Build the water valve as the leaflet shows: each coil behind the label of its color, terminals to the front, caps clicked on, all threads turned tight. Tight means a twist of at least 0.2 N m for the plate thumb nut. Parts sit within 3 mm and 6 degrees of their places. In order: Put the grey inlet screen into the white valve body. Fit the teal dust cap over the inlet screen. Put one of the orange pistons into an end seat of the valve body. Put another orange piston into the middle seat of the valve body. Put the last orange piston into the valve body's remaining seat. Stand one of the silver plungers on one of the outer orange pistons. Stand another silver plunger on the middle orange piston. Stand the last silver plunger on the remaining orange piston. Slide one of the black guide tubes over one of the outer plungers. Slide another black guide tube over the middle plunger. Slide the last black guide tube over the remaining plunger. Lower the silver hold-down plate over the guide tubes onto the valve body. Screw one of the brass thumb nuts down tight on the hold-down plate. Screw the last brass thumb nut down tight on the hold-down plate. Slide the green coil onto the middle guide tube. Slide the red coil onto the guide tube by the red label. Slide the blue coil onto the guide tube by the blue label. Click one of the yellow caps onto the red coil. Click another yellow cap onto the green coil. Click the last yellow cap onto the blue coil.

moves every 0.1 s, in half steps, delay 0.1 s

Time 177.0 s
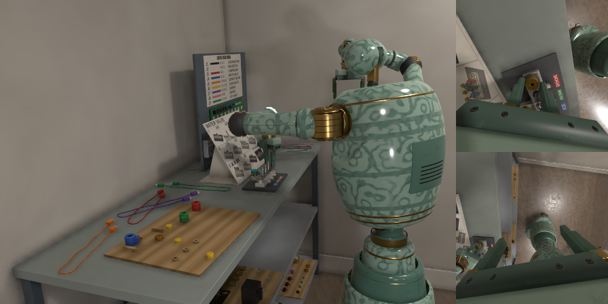C514 R641558701500600499600500493110e708527696 L544625672500600500565500424031e512563608

L500498498499392498500
L500498498499392498500
L502498500500392498500
L500498500500392498500
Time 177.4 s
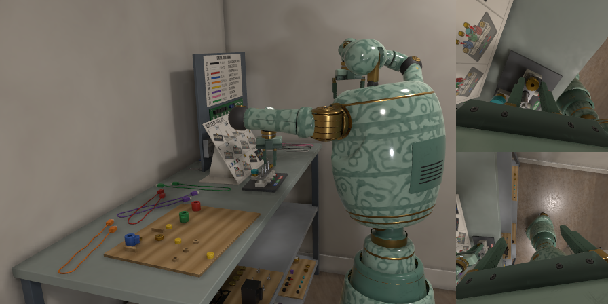C514 R641558701500600499600500493110e708527696 L544625672500600500600500496031e512557608

L500500498499400498500
L500500498498438500500e505476503
L500498500500478500500
hold
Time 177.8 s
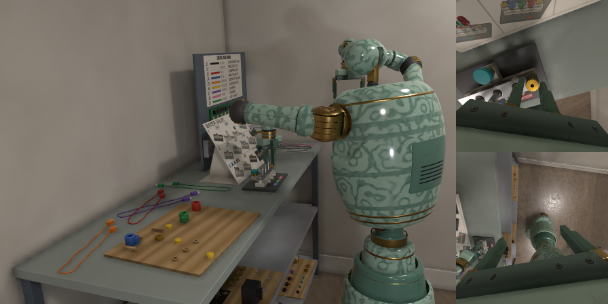C514 R641558701500600499600500493110e708527696 L544625672500600500580500560030e513552609

hold
L500500498500546500470
L500500498500592502500
L500500498501608502500
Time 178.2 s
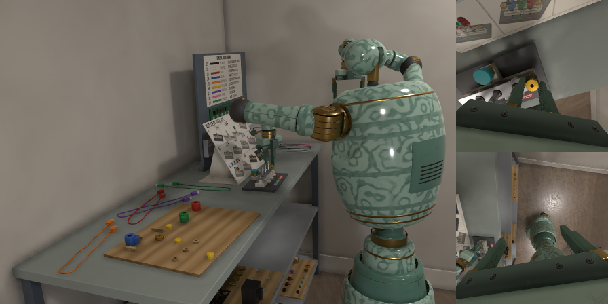C514 R641558701500600499600500493110e708527696 L544625672500600500587500550025e513553609

L500500498501608502500
L500500498500608502500
L499500498500608502500
L499498498501608502500
